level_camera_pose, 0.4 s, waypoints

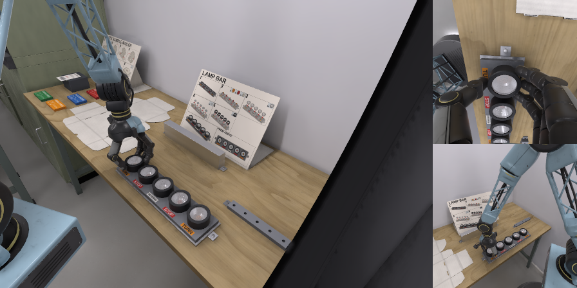R -280 582 705, 8 100 -4, 68 -2 74, 66, tips 0 -46 176, 30 29 178, 0 43 178, -30 31 178. Camera 1487, 2 58 82, 100 -4 0
R430646426508600496568498574066t500500500i500500500m500500500r500500500

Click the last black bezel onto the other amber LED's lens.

R430645426508600496567497574077t500493500i500511500m500508500r500510500
